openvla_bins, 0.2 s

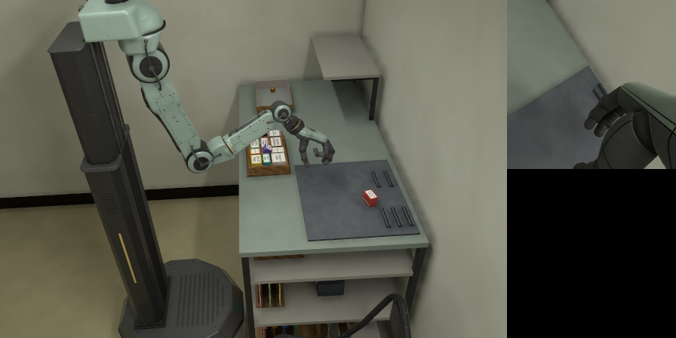R 244 -29 1782, 12 91 39, 98 -18 11, 51, tips 19 21 149, 31 91 150, 8 91 150, -14 49 79. Base. Camera 1178, -5 -79 -61

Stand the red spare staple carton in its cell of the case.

161 143 106 140 120 127 113 128 128 128 128 128 128 128 128 128 128 128 128 128 128 128
